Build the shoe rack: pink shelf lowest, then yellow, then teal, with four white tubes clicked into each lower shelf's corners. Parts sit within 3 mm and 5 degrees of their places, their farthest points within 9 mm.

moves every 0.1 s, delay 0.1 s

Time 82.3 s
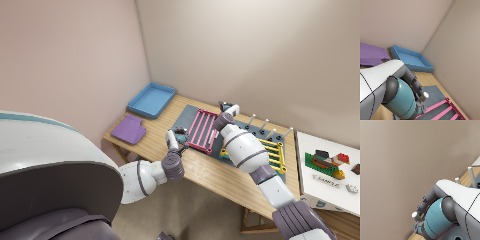C548 R578655418484550585598499518008t523543653i531571655m506572654e591626258 L508654363560545566574500433009t522457652i530428654m506429654e389641272

L501505500
R501502500
L500500500
hold
hold
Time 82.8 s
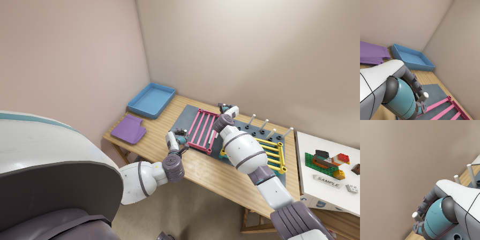C548 R578657418484549586598499518008t522543653i529571654m506572654e590627258 L508657363560546565574500433009t522457652i530428654m506429654e389641271

R500508500t503530488i500479491m501490495e500499501 L500508500t503472489i500519493m500509496
R500515501t504532487i500478490m501489495 L501515501t503470488i500521492m500510496
R500520502t504533486i500477490 L501520501t503469487
R499521502 L501521501i498521491
R499521502 L501520502t502468487e500501500
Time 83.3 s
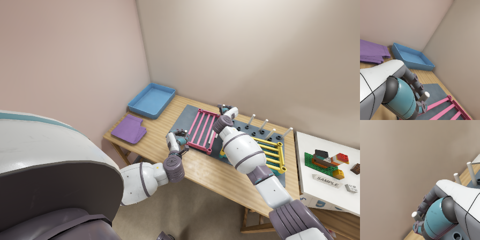C548 R578660421484548586598499519007t524543653i529571654m506571654e589628260 L509660365560545566574500433007t524456652i532428654m506430653e391642272

R501520503 Lt501469487e500502502
L502518505
hold
hold
R501513503 L502511505
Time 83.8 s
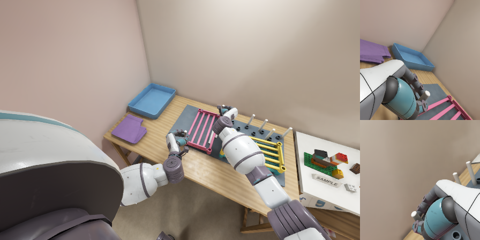C548 R578660421484548587598498519007t525543653i530571654m507571654e589628261 L509661365560544567574501433007t526456652i532427654m506430653e390642273

R501506502 L501504504
R502500502e506498499 L501498504
R502494501e507495500 L501492503498500500500
R501489501 L500488502
R501486500 L500486502e498496506
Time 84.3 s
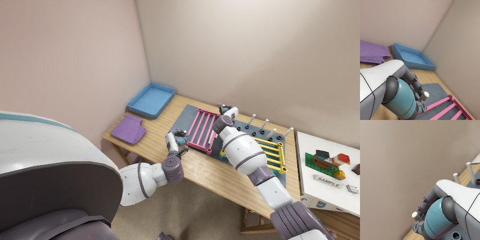C548 R577658418485550585598499518008t522543653i529571654m506571654e590627257 L508658363560546565574500432007t523456652i531427654m505429654e389641270

L500490500
hold
R499502499
R499501500
hold
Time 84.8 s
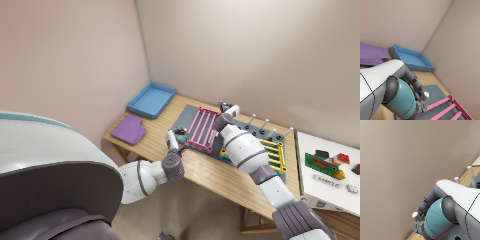C548 R578655418485549586598499518008t522543653i529571654m506571654e591626258 L508655364560546565574500433007t523456652i531427654m505429654e389641272

hold
Lt504469487m501510495
R498502500 L498501500
R492502505 L492501504
R483502510 L484501510
R475502516e480497518 L475502517e477483508
R469502520e476495523 L469502520e472479510
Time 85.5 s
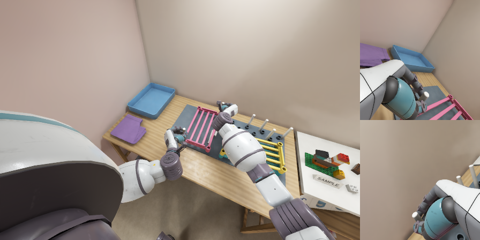C548 R575655421484549586598499518008t522543653i529571654m506571654e588626260 L505655366560546565574500433007t523456652i531427654m505429654e386639273

R468501521e474494524 L467501522e472477510
R469503520e478490524 L470502520e475479507
R477504514e487488520 L478503515e484487500
R485506509e493489515 L486506509e493496492
R493511503e498494508 L493510503e501505485
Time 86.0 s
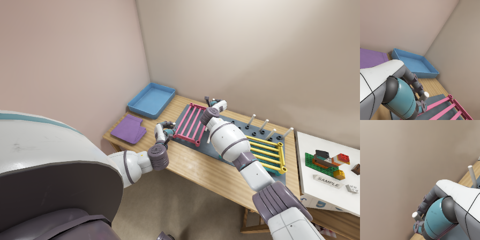C548 R560656431485549586598499518008t522543653i529571654m506571654e578621273 L491656376560546565574500432007t523456652i531427654m505429654e375629275

R498511500e501496505 L497511501e505508484
R500509499t505533486m500488495e502498502 Le505507489
L500503500
hold
hold
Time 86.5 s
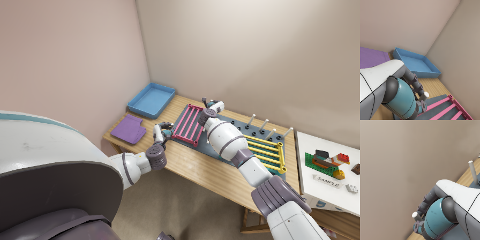C548 R559659432485549586598499518008t522543653i529571654m505571654e578619274 L489659377560546565574500433007t523456652i531427654m505429654e376631271

R500501500t504525490i500483493m501491496 Lt505469487
R499501500500500500500t501509498i500494498m500497499e504495503
R499500500t500499500i500501500m500501500e507492504
Re507491504
Rm500501500
R500497500t500500499i500500499m500501500e507493504
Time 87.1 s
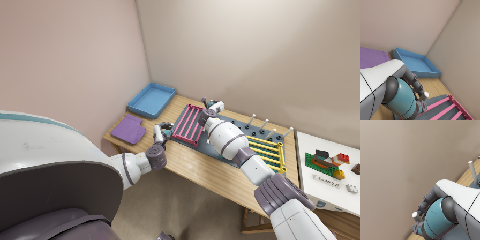C548 R559659432485549586598499518012t522541653i529573655m505573654e579617275 L489659376560546565574500433007t524456652i531427654m505429654e376631271

R500490498t500498500i500502500m500503500e511493501
R501481496499500500500t500493500i500507500m500508500e513493499
R500478494494502502500t500491501i500511500m500510500e509493501
R498481492489505504500t499494500i500508500m500507500e504491505
R494491486486507505500i501503500e500493506
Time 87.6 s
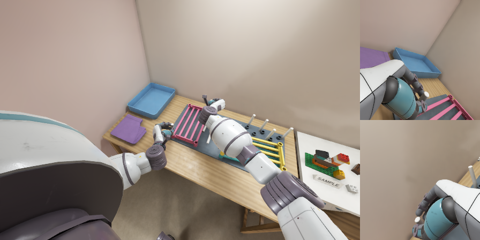C548 R559653430485551585599500517025t522535653i529580655m505581654e584614276 L489659377560546565574500433007t524456652i531427654m505429654e376631271

R491501481484508506500e500492507
R492507481483508506500e500486512
R494505487483508506500e499478518
R495505490482508506500e497475521
R495506490482507506500e495475521
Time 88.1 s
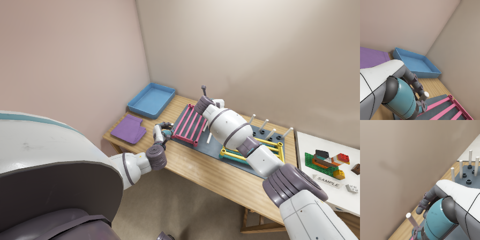C548 R556652422489570571599513502030t521533653i530583655m505584654e584608281 L489659377560546565574500433007t524456652i531427654m505429654e376631271

R495507488482507506500e493476520
R495506488482508506500e491475520
R495507487482508506500e489476520
R495508487482508506500e488478519
R495508487482508506500e486478518
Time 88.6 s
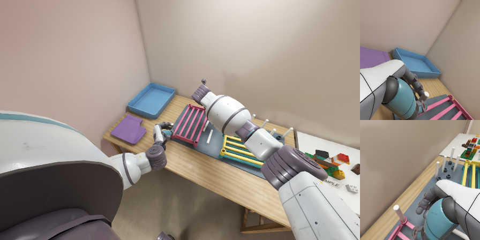C548 R553656414488587547596522482030t521533653i530583655m505584654e580594292 L489659377560546565574500433007t524456652i531427654m505430654e376631271

R494510486482508506500e484480517
R495510486483508506500e482480516
R495511485483508506500e481482515
R495509485483507506500e479483515 Lt506469487
R494510485483507505500e477486513
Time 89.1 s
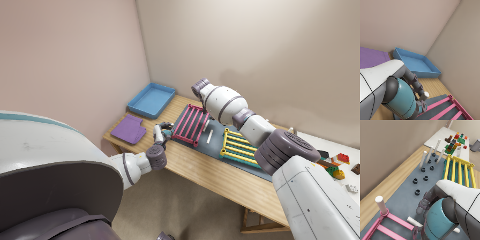C548 R550662406483596523589525462030t521533653i530583655m505584654e572586299 L489659377560546565574500433007t524456652i531427654m505430654e376631271

R496507489487506504500e479491510
R497506492491504503500e484496506
hold
R499501498
R500501499499500500500
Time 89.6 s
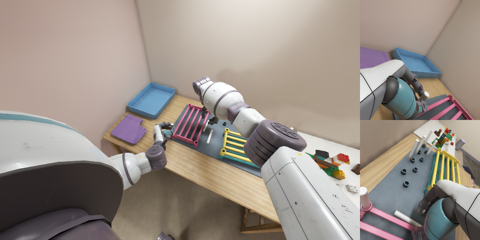C548 R548664401479597509585523452030t521533653i530583655m505584654e566583302 L489659376560546565574500432007t524456652i531427654m505430654e376631271

R500501500
hold
hold
R502500499 L502501500
R505500498500501500500 L505501500500501500500 B500500503
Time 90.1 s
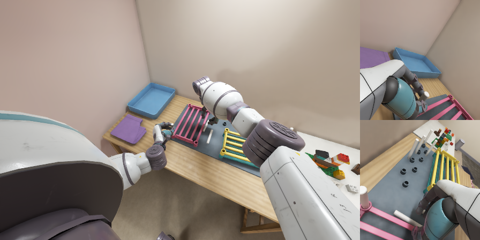C548 R548665401479597508585522452030t521533653i530583655m505584654e565583302 L489659376560546565574500432007t524456652i531427654m505430654e376631271

R510500497 L509501500 B500501506
R514500495500502500500 L513501499500502499500 B500502510
R519501493500503500500 L517501499499503499500 B500503513
R523501491500503500500 L520501499499504500500e509506508 B500503516
R527501490500504500500 L523501498500504500500e512507509 B500503518
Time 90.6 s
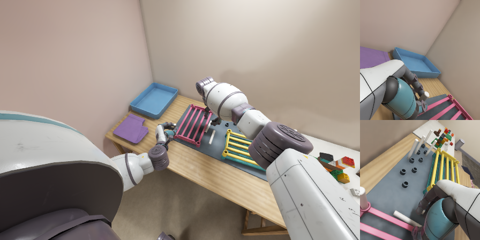C548 R554665398479597509583522449030t521533653i530583655m505584654e573585300 L495659376562546563571500430007t524456652i531427654m505430654e379634272

R530500488500504500500 L526501497500504500500e514508508 B500503520
R531500487500505500500 L529501496500504499500e516509507 B500504522
R533500485500505500500 L530501496499505499500 B500505523
R533501484500505500500 L530501495499505500500 B500505524
R534500484500505500500e531501485 L530501495500505500500 B500504524
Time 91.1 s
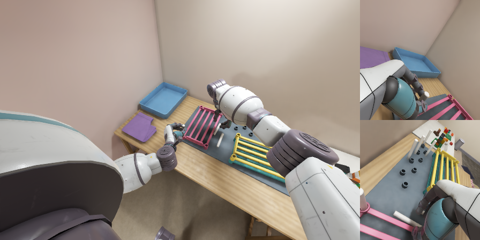C548 R568665392480597510579522444030t521533653i530583655m505584654e584586294 L507660374566546559567500426007t524456652i531427654m505430654e386638276

R533501483499504501500 L530501495500505500500 B500504524
R533500483499504500500 L530501494500505499500e515508508 B500504524
R530501483499505500500 L528501494499505499500 B500504523
R526500485500505500500 L526501494499505500500 B500504521
R524500486500504501500 L523501494499504500500 B500504518
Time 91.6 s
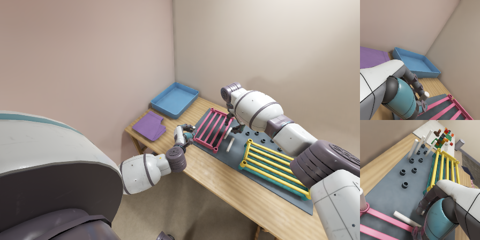C548 R584665384481597512575522437030t521533653i530583655m505584654e598587286 L522659371571546554560500420007t524456652i531427654m505430654e394642279

R522500487500503500500 L520501495500503500500 B500503516
R518501489500502500500 L516501496500503499500e509503504 B500502513
R513501492500502500500 L512501497e506502505 B500502510
R509500495 L508501498e504501503 B500502507
L504501499499501500500e503501501
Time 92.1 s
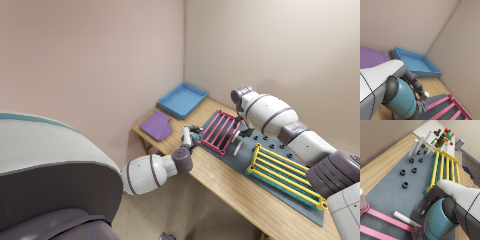C548 R594664377481597513571523433030t521533653i530583655m505584654e606589280 L532659368574546549556500417007t524456652i531427654m505430654e400645280

R501500499 Le501500500
hold
hold
hold
R500500501
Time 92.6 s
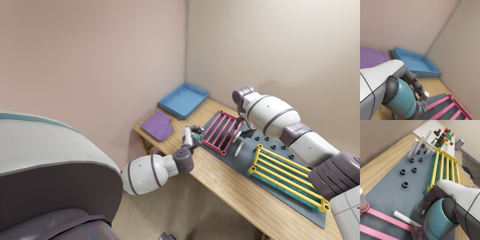C548 R595665377481597513571523433030t521533653i530583655m505584654e607589279 L532659368574546549555500416007t524456652i531427654m505430654e400645280

hold
hold
R502504507 L500500500
R504509516
R505514524
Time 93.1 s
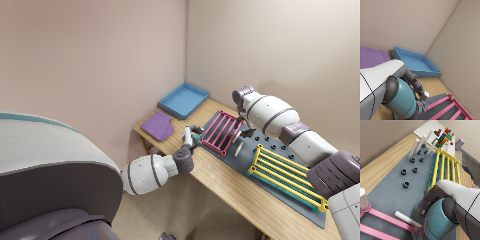C548 R596666379481597513571523433030t521533653i530583655m505584654e606588280 L532659368574546549555500416007t524456652i531427654m505430654e400645281

R506517527
R505517523
R504515516
R502513508
R501513504
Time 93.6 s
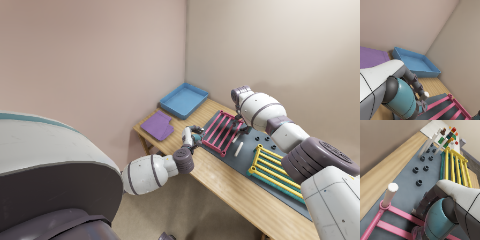C548 R598673389481597512571523433030t521533653i530583655m505584654e592587289 L532659367574546549555500417007t524456652i531427654m505430654e400645280

R500509501
hold
hold
hold
hold
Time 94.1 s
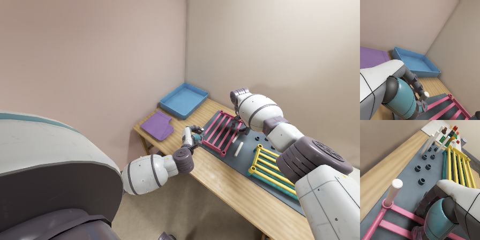C548 R598676389481597513571523433030t521533653i530583655m505584654e589588291 L532659367574546549555500416007t524456652i531427654m505430654e400645280

R500501500
R500503500
R500504500
R500505500
R500499500m501500500
Ri500503501
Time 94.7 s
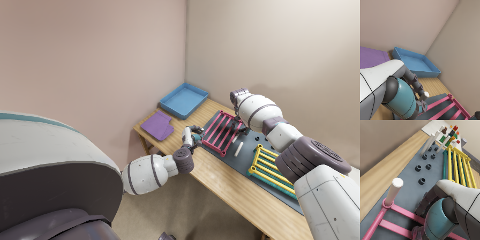C548 R598677390481597513571522433029t521533653i530581654m505583654e589589291 L532659368574546549555500416007t524456652i531427654m505430654e400645280

R501499500
hold
hold
hold
hold
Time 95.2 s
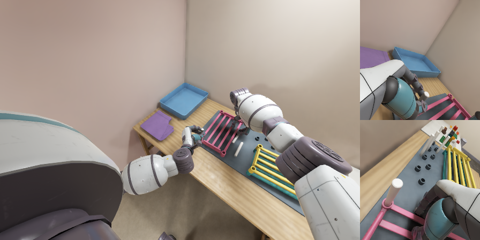C548 R598676389481597513571522433030t521533653i530583655m506583654e589589291 L532659367574546549555500416007t524456652i531427654m505430654e400645280

R500501500
R501501499e502497500
R503501497501500501500e509496497
R506500494i499501500e517496492
R508500492502500503500e521500488
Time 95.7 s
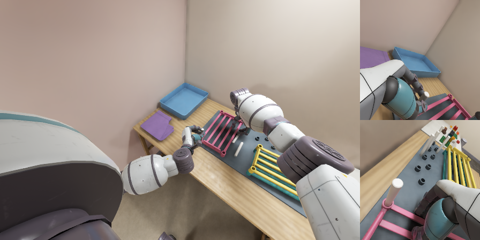C548 R599677389481597513571523433030t521533653i530583655m506583654e591588290 L533659367574546549555500416007t524456652i531427654m505430654e400645280

R509501492503500504500
R509501493504500504500
R508502492503500504500i500504501
R508504492i501505501
R508504493
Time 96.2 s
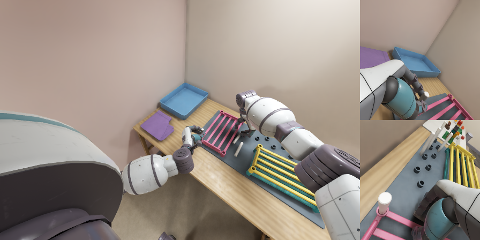C548 R602676386477596518570529435029t521533653i529581654m506583654e601589284 L532659368574546549555500416007t524456652i531427654m505430654e400645281

R506500495497500497500i501504501
R505493496494500493500i500499500m499502501
R504486496491500490500
R505486495489500488500
R499494497488500488500
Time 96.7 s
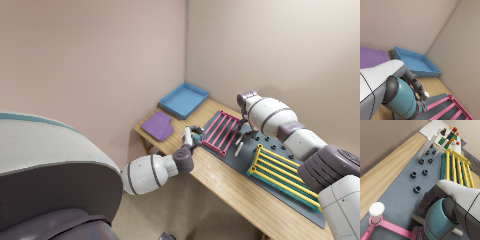C548 R606673381485598510572517432031t521533653i530584655m505584654e599586286 L532659367574546549555500416007t524456652i531427654m505430654e400645280

R493503499489500489500
R491506500493500493500 Lt507469486
hold
hold
hold
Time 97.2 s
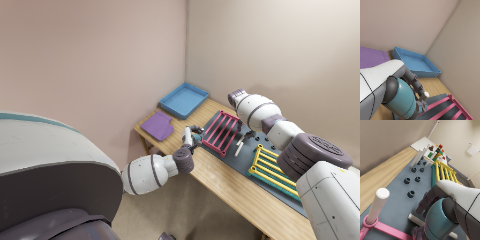C548 R605674380498600498573500431031t521533653i530584655m505584654e589586292 L533659367574546549555500416007t524456652i531427654m505430654e400645280

hold
hold
R504506496500502500500t500499500
R508512493500504500500t500504499i500496499m500498499
R509517493t500500501i500498500m500499500
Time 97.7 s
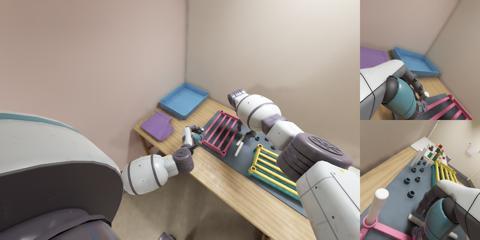C548 R606675379498600498572500430031t521532653i530584655m505584654e589587292 L533659367574546549555500416007t524456652i531427654m505430654e400645280

R505515497t500502500i500498500
R501509499t501508499i500495499m501497500
R499504500t500501500i500499500m501500500
Ri500502500m500499500
Rm500501501
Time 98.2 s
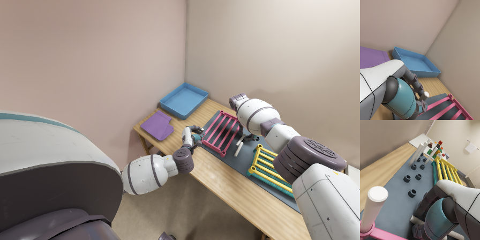C548 R608680378497600498570500429023t522537653i530579654m506582654e587589292 L532659367574546549555500416007t524456652i531427654m505430654e400645280

hold
R500501500
R500503500
R500505500m500500499
R500506500
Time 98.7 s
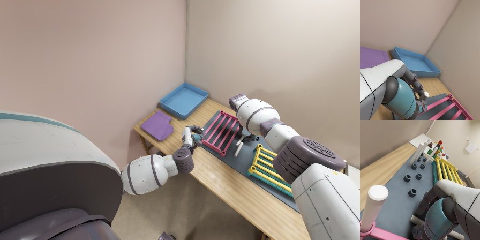C548 R608681378497600498570500429027t521535653i530582654m506582655e587589292 L532659367574546549555500416007t524456652i531427654m505430654e400645280

R500500500
Ri500500501
hold
hold
hold
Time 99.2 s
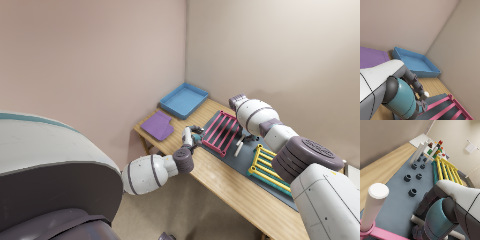C548 R608681378498600498570500429027t521535653i530581655m506582654e586589292 L532659367574546549555500416007t524456652i531427654m505430654e400645280

hold
R500501501i500498500
R500502501t500504500i500494499m500496500
hold
R500503500t500504500i500494499m500496500
Rt500504500i500495500m500496500
Rt500504500m500496500
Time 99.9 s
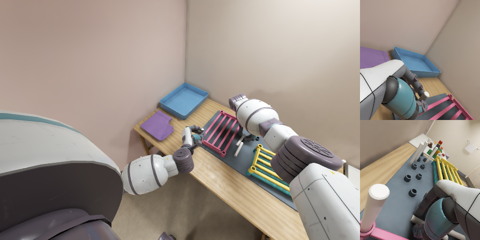C548 R608681378498600498570500429019t522538653i529578654m506578654e586589292 L532659368574546549555500416007t524456652i531427654m505430654e400645281

Rt500504500i500495500m500496500
Rt500504500i500493499m500496500
Rt500499500i500492499m500496500
Ri501492499m500501500
Ri501492499
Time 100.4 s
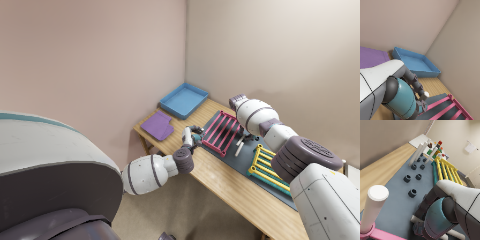C548 R608681378498600498570500429012t522541653i529573655m506573655e586589292 L532659368574546549555500416007t524456652i531427654m505430654e400645281

Rt500501500i500496499m500499500
Rt500507498i500493497m500497499
Rt501514496i499490496m500495498 Lt506473490i498518493m501508496e497497508
Rt501517495i499487495m500494498 Lt506477491i498516494m501507496e493491521
Lt506479493i499514495m501506497e491485532
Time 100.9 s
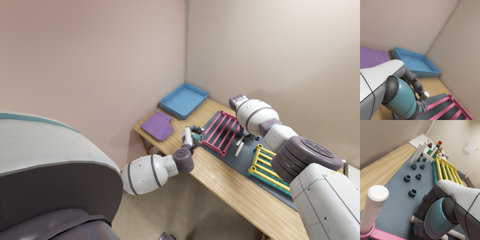C548 R608681378498600498570500429010t522542653i530571655m506573654e586589292 L532659367574546549555500416007t524456652i531427654m505430654e400645281

L500500501t506481493i500513495e490483536
Lt506482494i499512496m500505498e492482536
Lt505483494e494482535
L501499501t505484495i499511496e495481535
Lm501504498e497481534
